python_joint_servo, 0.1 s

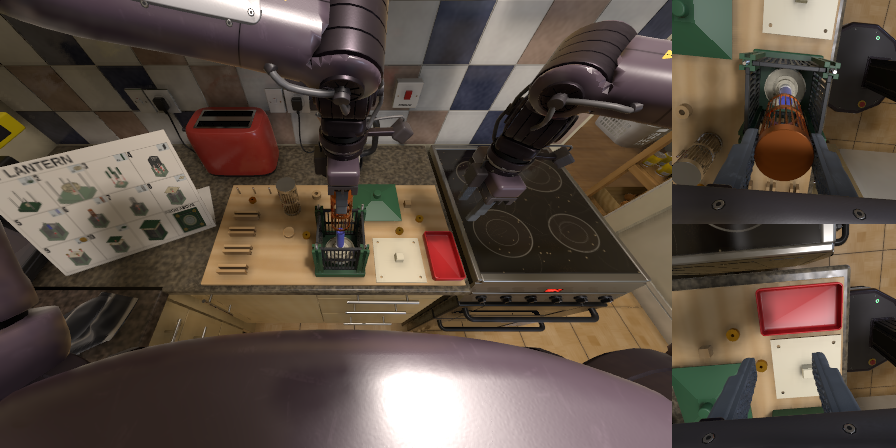R joints 135 58 -131 114 -80 20 49, 434 -302 222, -1 0 -100, -100 0 1, 48. L joints 132 11 -110 105 -68 36 94, 410 -13 281, 1 0 -100, -100 0 -1, 44. Torso joints 841. Base. Head 0 57. Camera 126 -4 628, 54 0 -84, 0 -100 0
right.servo_j([2.358, 1.015, -2.288, 1.986, -1.400, 0.347, 0.851])
right.gripper.move(0.048)
left.servo_j([2.301, 0.186, -1.919, 1.827, -1.189, 0.633, 1.643])
left.gripper.move(0.044)
torso.move(0.841)
base.move(0.000, 0.000, 0.000)
head.move(0.001, 0.999)

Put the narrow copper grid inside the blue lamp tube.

right.servo_j([2.358, 1.016, -2.288, 1.987, -1.401, 0.347, 0.851])
left.servo_j([2.285, 0.182, -1.920, 1.830, -1.180, 0.615, 1.651])
left.gripper.move(0.038)
head.move(0.004, 0.998)
